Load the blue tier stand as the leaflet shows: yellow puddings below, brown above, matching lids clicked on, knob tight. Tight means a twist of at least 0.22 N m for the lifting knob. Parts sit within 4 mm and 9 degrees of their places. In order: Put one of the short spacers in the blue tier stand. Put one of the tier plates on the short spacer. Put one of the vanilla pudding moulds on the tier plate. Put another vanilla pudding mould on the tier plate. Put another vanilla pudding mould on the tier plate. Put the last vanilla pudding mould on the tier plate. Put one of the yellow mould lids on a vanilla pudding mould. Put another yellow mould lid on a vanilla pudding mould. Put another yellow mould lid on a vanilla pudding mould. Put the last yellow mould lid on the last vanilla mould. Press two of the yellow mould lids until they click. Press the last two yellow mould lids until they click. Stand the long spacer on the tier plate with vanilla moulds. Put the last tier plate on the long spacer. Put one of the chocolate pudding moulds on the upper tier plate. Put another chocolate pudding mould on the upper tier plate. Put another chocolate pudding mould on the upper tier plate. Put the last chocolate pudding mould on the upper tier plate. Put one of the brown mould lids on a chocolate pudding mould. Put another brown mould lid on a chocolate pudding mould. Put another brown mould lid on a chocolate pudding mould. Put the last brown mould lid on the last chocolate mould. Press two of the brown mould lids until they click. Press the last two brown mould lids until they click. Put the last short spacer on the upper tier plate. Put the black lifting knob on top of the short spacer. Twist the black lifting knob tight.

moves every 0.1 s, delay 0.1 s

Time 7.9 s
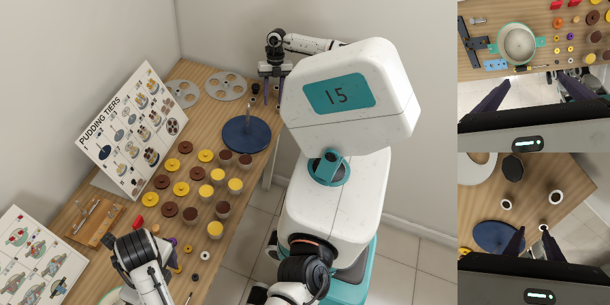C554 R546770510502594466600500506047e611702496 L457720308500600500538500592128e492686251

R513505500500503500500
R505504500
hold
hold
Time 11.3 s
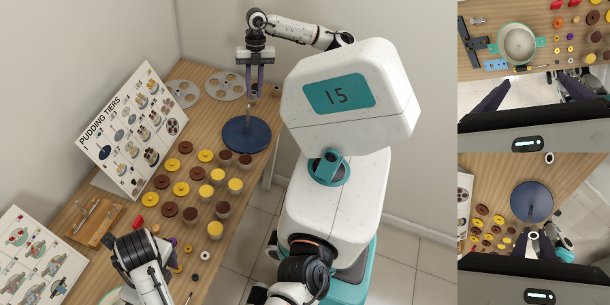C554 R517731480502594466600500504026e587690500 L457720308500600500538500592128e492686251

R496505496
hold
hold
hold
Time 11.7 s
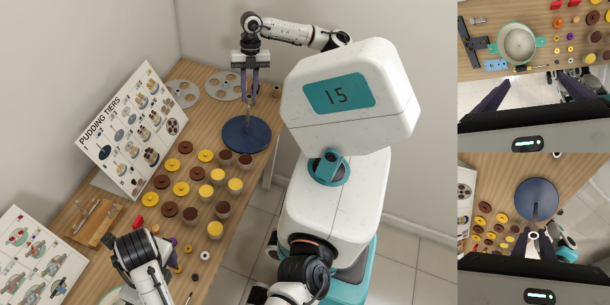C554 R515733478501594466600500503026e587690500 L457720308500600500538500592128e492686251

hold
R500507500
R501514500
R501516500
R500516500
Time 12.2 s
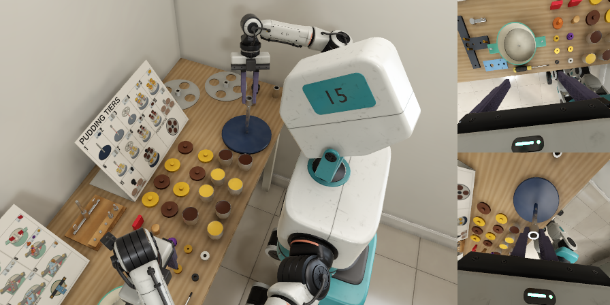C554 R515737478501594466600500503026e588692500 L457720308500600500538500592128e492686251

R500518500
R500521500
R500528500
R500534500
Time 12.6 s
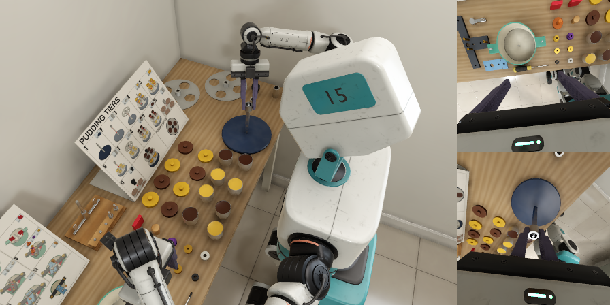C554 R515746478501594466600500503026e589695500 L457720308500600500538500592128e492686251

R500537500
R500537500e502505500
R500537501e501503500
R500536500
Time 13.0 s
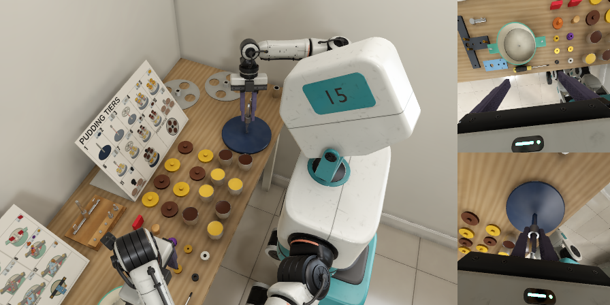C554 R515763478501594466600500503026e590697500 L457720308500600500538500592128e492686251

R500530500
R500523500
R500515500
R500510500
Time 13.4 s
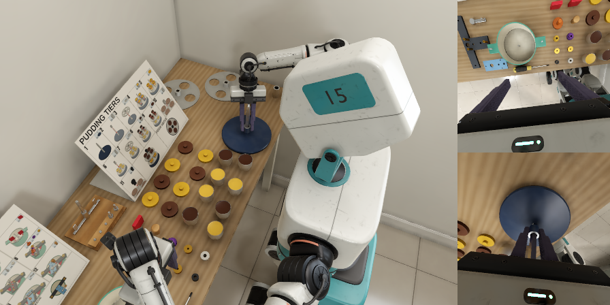C554 R515775478501594466600500503026e589699500 L457720308500600500538500592128e492686251

hold
hold
hold
R500500500500500500518
hold
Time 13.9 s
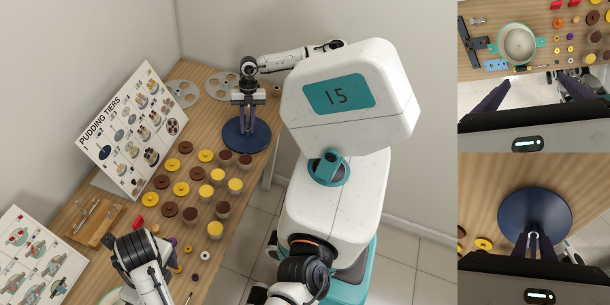C554 R515777478501594466600500503026e589700500 L457720308500600500538500592128e492686251

hold
hold
R500496504
R499487510
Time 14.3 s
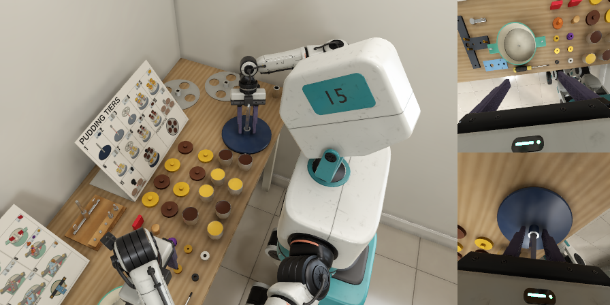C554 R515776479501594466600500503044e589700500 L457720308500600500538500592128e492686251

R497478519
R496472529
R493474537
R490480541
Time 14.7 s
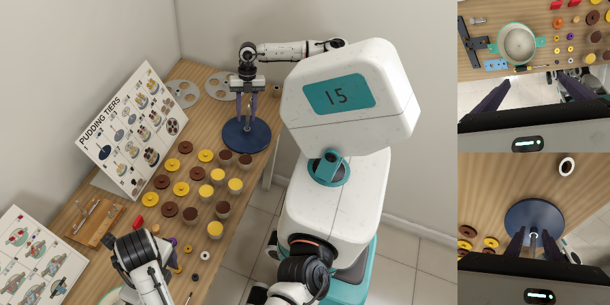C554 R514767489501594466600500503044e588698500 L457720308500600500538500592128e492686251

R490487537502498500503
R492494531506496501500
R493498527511493503500
R492501527514491504500
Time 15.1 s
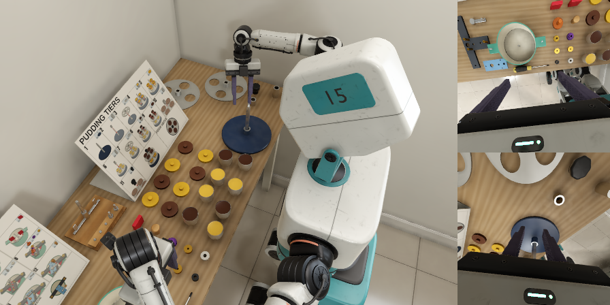C554 R510762505501596473600502510047e581696500 L457720308500600500538500592128e492686251

R491502527514490504500
R491503528514489504500e497496500
R491504529514490504500e501495499
R491505529514490505500
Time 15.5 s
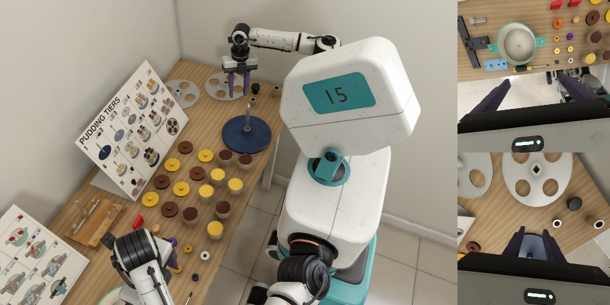C554 R506763518497600494597504526047e580694500 L457720308500600500538500592128e492686251

R490505528515490504500
R490505527515490504500
R491505526514490504500
R492504525514490505500
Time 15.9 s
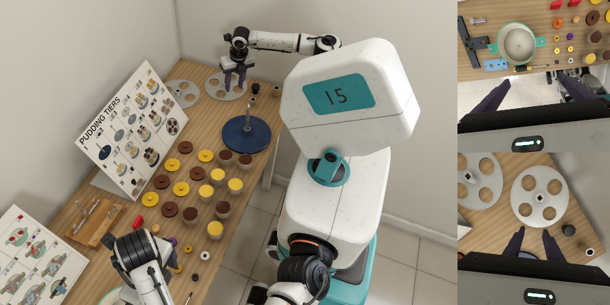C554 R501765530490598515591503542047e580695500 L457720308500600500538500592128e492686251

R491504523513490505500
R491504522511492504500
R491506525507495502500
R490510530503498501500
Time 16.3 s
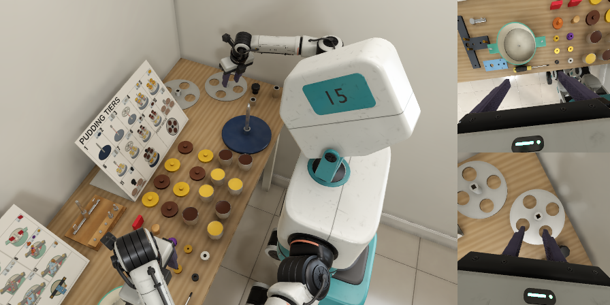C554 R498767541482594528585500553047e581696500 L457720308500600500538500592128e492686251

R489512528
R492512520
R496508511
R499503504
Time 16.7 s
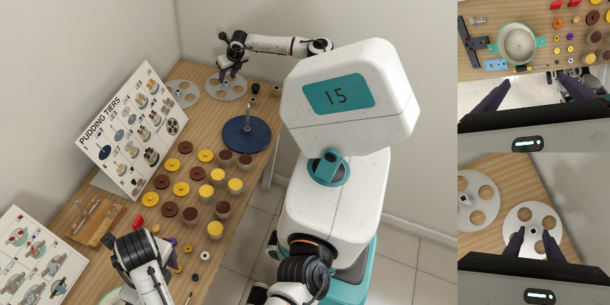C554 R494772550482594528585500553047e574698500 L457720308500600500538500592128e492686251

R500501500
hold
hold
hold
R500508500
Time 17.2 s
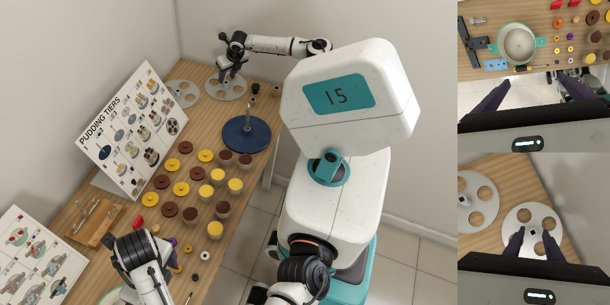C554 R494772550482594529585500553047e574698500 L457720308500600500538500592128e492686251

R499516500
R499516500
R499512499
R500506499
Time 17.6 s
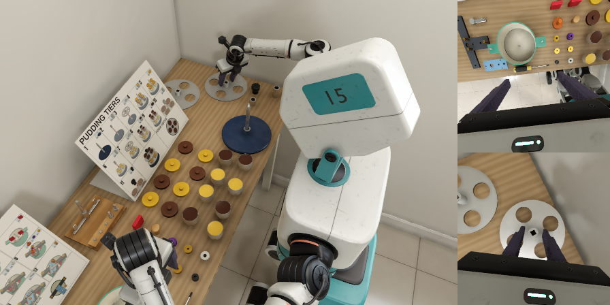C554 R494778550482594529585500553047e573700500 L457720308500600500538500592128e492686251

R500502500
hold
R500500500500500500460
R500500500500500500460
R500500500500500500460
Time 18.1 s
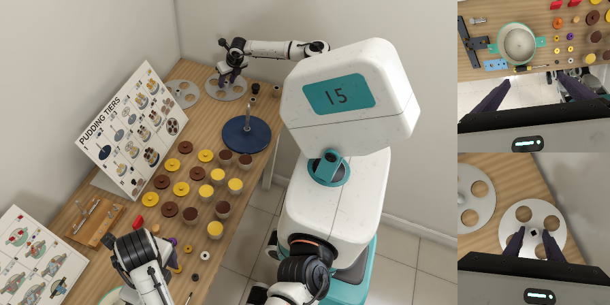C554 R494779550482594529585500553047e573701500 L457720308500600500538500592128e492686251

R500500500500500500460
hold
hold
R500498500
R500490500
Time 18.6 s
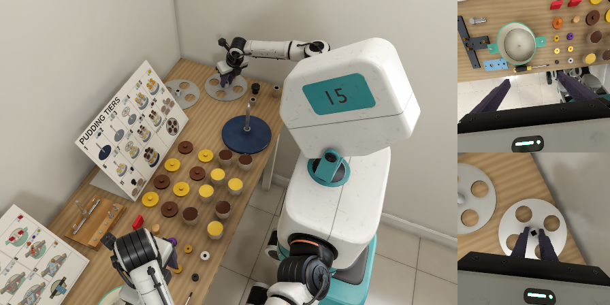C554 R494779550482594529585500553026e573701500 L457720308500600500538500592128e492686251

R500478500
R500464499
R501455497
R502452493e506483500
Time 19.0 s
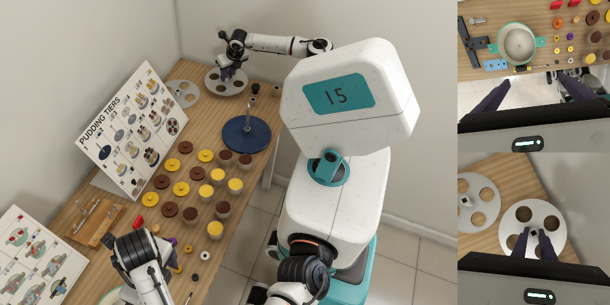C554 R494765549482594529585500553026e575697500 L457720308500600500538500592128e492686251

R503452488e509482499
R505454481
R508459475
R510464468
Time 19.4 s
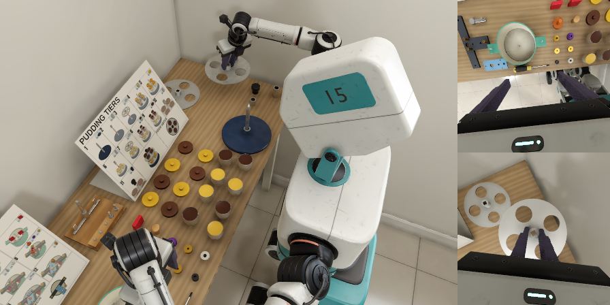C554 R496747543482594529585500553026e579691500 L457720308500600500538500592128e492686251

R511470462
R512476458
R513481456
R514487454
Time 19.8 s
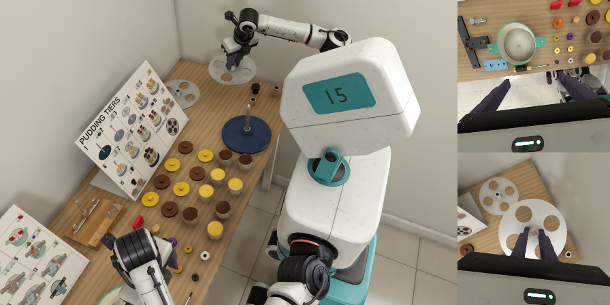C554 R502734524482594530585500553026e587689499 L457720308500600500538500592128e492686251

R514490453
R513491452
R513492452
R514493452e503494499
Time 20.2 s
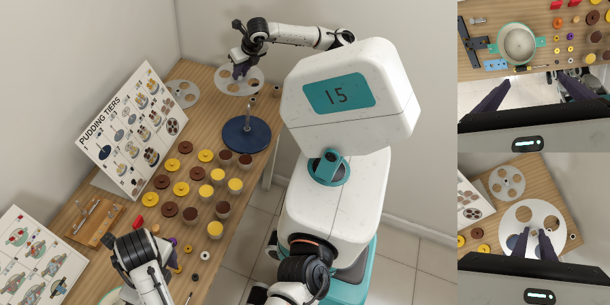C554 R508730503482594530585500553026e590689499 L457720308500600500538500592128e492686251

R514495452e501493499
R513500454e497493499
R512505460
R508509472
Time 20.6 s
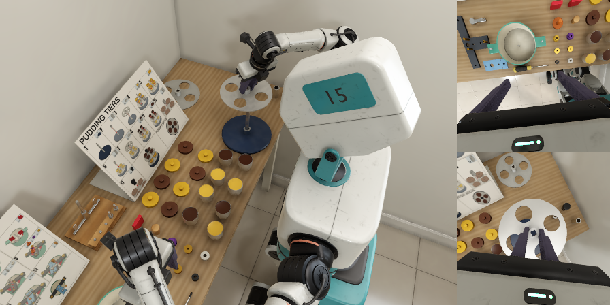C554 R514729484482594530585500553026e590686499 L457720308500600500538500592128e492686251

R504511484
R501508493
hold
hold
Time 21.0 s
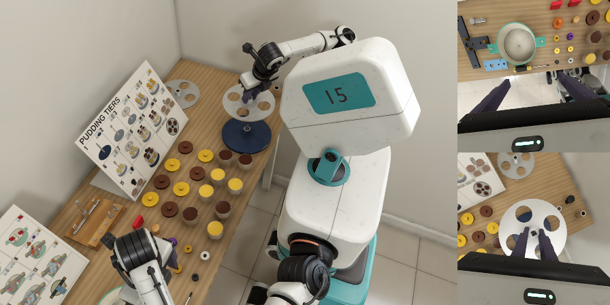C554 R515733480482594529585500553026e589686499 L457720308500600500538500592128e492686251

hold
R500506500
R500512501
R500514500
R500513500
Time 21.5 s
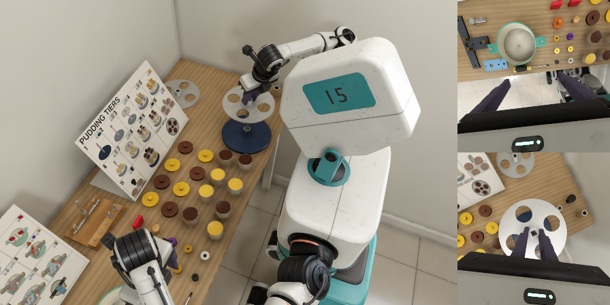C554 R515736480482594529585500553026e590688499 L457720308500600500538500592128e492686251

R501513500
R500515500
R500521500
R500527500
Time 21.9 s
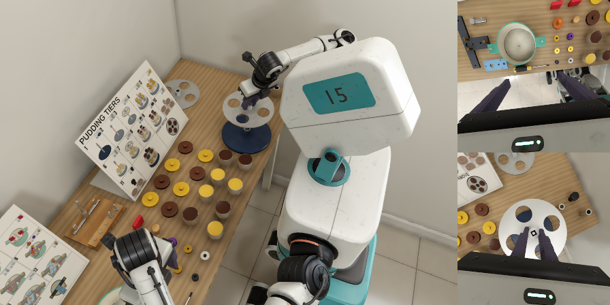C554 R515743480482594529585500553026e591690500 L457720308500600500538500592128e492686251

R500531500
R500533500
R500532499
R500530499
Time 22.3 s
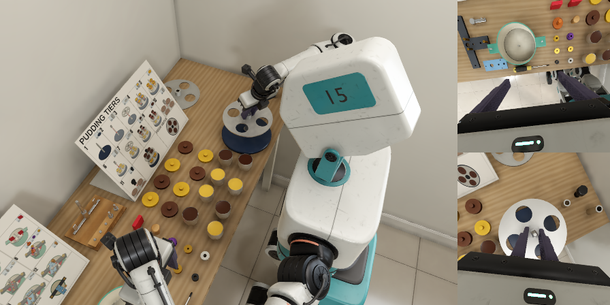C554 R515758480482594529585500553026e591695500 L457720308500600500538500592128e492686251

R500524500e498503500
R500517500e499501500
R500511500e499501500
R500507500
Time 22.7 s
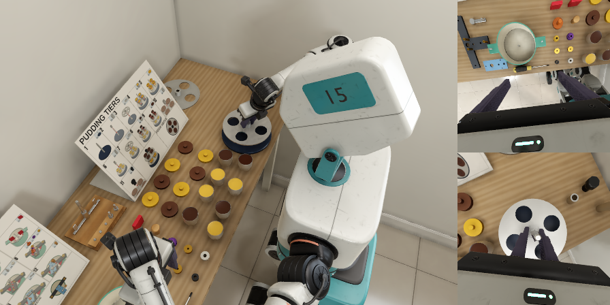C554 R515768480482594529585500553026e590696500 L457720308500600500538500592128e492686251

R500503500
R500501500
hold
hold
R500500500500500500518
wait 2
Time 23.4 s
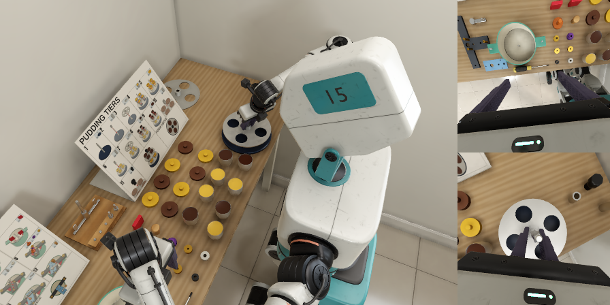C554 R515769480482594529585500553026e590696500 L457720308500600500538500592128e493686251

hold
hold
hold
R502495497
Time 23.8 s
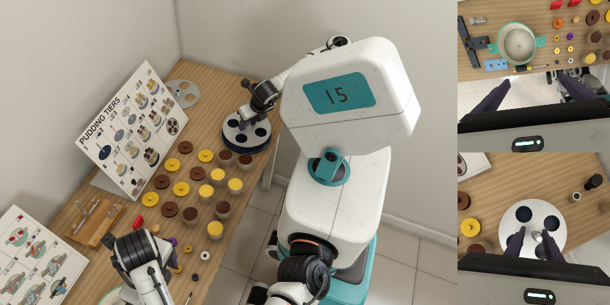C554 R515769480482594529585500553044e590696500 L457720308500600500538500592128e493686251

R506486491498501499500
R509475484497503498500
R510465478496504498500
R504467469494504497500
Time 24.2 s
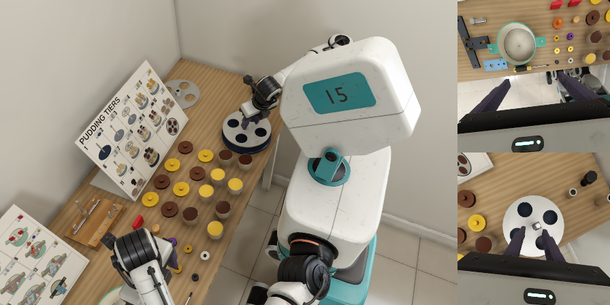C554 R518759473485595526587501550044e590693500 L457720308500600500538500592128e493686251

R493477460493505496500e465478498
R482491455492506496524e452477494
R473503455493506496500
R469511457493506497500
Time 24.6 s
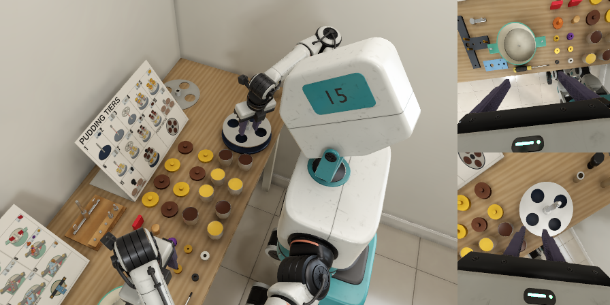C554 R511754455492598517591500542044e570685497 L457720308500600500538500592128e492686251

R468513458493505498500
R468513458493505498500
R469513458493505498500e456502480
R470513462493504498500e462503479
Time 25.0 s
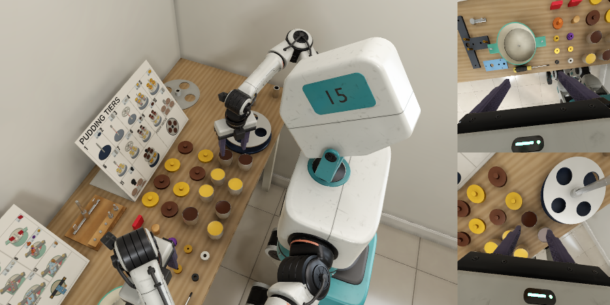C554 R498759436497600507594500534068e547684489 L457720308500600500538500592128e492686251

R473514466494504498500
R479515473495504499500
R487514483496502500500
R493511492
